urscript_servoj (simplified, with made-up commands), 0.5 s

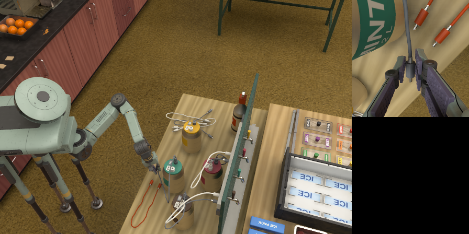R joints -53 106 84 126 89 84 7, 664 -72 86, 26 4 -96, -95 -14 -27, 16. Torso joints 539. Base. Camera 801 -1212 1822, 0 67 -75, 100 -4 -4
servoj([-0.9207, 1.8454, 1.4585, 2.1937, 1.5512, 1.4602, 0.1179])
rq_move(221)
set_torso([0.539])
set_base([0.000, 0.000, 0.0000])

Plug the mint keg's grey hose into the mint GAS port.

servoj([-1.0209, 1.8826, 1.1588, 2.1393, 1.3522, 1.5450, 0.6777])
rq_move(255)
